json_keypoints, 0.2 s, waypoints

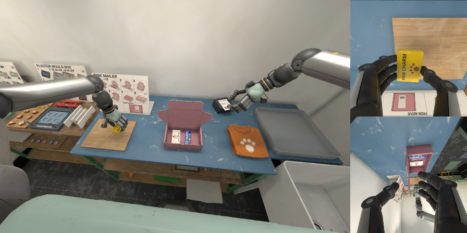R 619 -239 1115, 0 64 -77, -100 -1 -1, 42, tips 0 -30 145, 23 29 146, 0 29 146, -23 29 147. L 537 409 935, 1 1 -100, 8 100 1, 46, tips 0 33 144, 23 -31 146, 0 -31 146, -23 -31 146. Base. Head 6 49. Camera 134 9 1539, 65 7 -76, 10 -99 0
{"right": {"points": [618.6, -316.3, 1207.1, 649.6, -238.9, 1115.5, 588.1, -239.4, 1114.9], "thumb": [0.0, -30.3, 144.9], "index": [23.0, 28.5, 146.4], "middle": [0.0, 28.9, 146.5], "ring": [-23.0, 29.2, 146.8]}, "left": {"points": [536.1, 407.8, 1054.7, 539.4, 442.2, 935.1, 534.3, 376.2, 934.3], "thumb": [0.0, 32.9, 144.4], "index": [23.0, -31.3, 146.1], "middle": [0.0, -31.0, 146.1], "ring": [-23.0, -30.8, 146.0]}, "base": [0.0, 0.0, 0.000], "head": [0.104, 0.854]}

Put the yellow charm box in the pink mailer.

{"right": {"points": [618.2, -317.4, 1206.6, 649.8, -240.1, 1115.2, 588.3, -240.0, 1114.7], "thumb": [0.0, -30.3, 144.8], "index": [23.0, 28.8, 146.7], "middle": [0.0, 28.3, 146.7]}, "left": {"points": [548.2, 225.3, 1067.4, 550.2, 251.3, 947.5, 547.6, 199.9, 947.4], "thumb": [0.0, 15.9, 140.4], "index": [23.0, -22.0, 144.2], "middle": [0.0, -20.9, 144.2], "ring": [-23.0, -20.7, 144.1]}, "base": [-0.6, 0.0, 0.000], "head": [0.107, 0.854]}
